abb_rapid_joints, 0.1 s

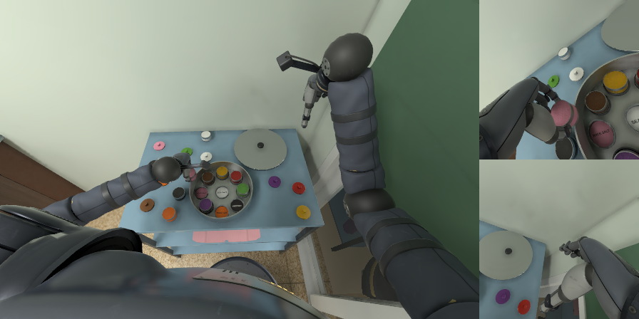R joints 52 1 -29 103 8 -115 32, 574 -54 372, 0 0 -100, 100 0 0, 96, tips 15 -12 123, 21 106 124, 4 106 125, -13 107 122, -28 104 102. L joints -3 53 -27 125 8 -77 71, 415 309 107, 1 0 -100, -91 -40 -1, 28, tips 15 -16 124, 15 -75 125, 6 -43 65, -9 -40 57, -21 -40 52. Torso joints 839. Base. Camera 119 20 719, 55 15 -82, 27 -96 0
T_ROB_R: MoveAbsJ [51.6,0.6,-29.1,102.6,8.3,-115.0,31.8], vmax, fine, tool0;
T_ROB_R: g_MoveTo 96.0;
T_ROB_R: Set_thumb [14.9,-12.0,123.1];
T_ROB_R: Set_index [21.1,105.7,124.2];
T_ROB_R: Set_middle [3.9,106.3,125.3];
T_ROB_R: Set_ring [-12.5,106.7,121.6];
T_ROB_R: Set_little [-28.2,104.4,102.2];
T_ROB_L: MoveAbsJ [-3.2,52.7,-26.9,125.3,8.0,-77.1,70.8], vmax, fine, tool0;
T_ROB_L: g_MoveTo 28.3;
T_ROB_L: Set_thumb [14.9,-16.0,124.1];
T_ROB_L: Set_index [15.1,-75.0,125.5];
T_ROB_L: Set_middle [6.5,-43.4,64.8];
T_ROB_L: Set_ring [-9.5,-40.4,57.4];
T_ROB_L: Set_little [-21.1,-39.9,52.2];
Set_torso [839.0];
Set_base [0.0,0.0,0.0];

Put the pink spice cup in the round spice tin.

T_ROB_L: MoveAbsJ [-4.3,49.5,-30.5,128.8,3.4,-80.1,70.7], vmax, fine, tool0;
T_ROB_L: g_MoveTo 13.4;
T_ROB_L: Set_thumb [16.2,-34.1,121.1];
T_ROB_L: Set_index [16.9,-57.6,122.1];
T_ROB_L: Set_middle [6.5,-44.4,62.7];
T_ROB_L: Set_ring [-10.5,-41.4,56.4];
T_ROB_L: Set_little [-21.1,-40.9,51.2];
